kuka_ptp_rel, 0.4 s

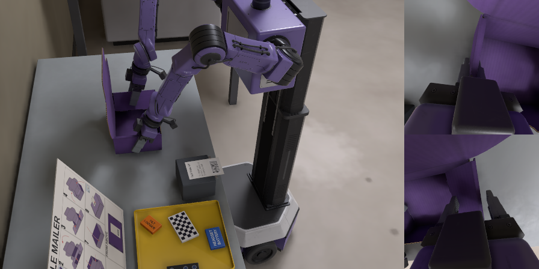R joints 119 19 42 110 -78 -57 109, 494 -104 69, 29 -7 -96, -15 -99 2, 66. L joints 123 8 22 109 -116 -28 119, 530 129 24, 46 -5 -88, -14 -99 -1, 13. Torso joints 768. Base. Camera 664 1267 1147, -23 -69 -68, -95 30 2

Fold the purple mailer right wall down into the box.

R: PTP_REL {A1 -1.48, A2 -3.15, A3 -3.74, A4 2.39, A5 -15.56, A6 0.14, A7 15.15}
R: GRIP(31.0)
L: PTP_REL {A1 0.08, A2 0.08, A3 0.07, A4 0.21, A5 -0.15, A6 -0.18, A7 0.22}
L: GRIP(7.7)
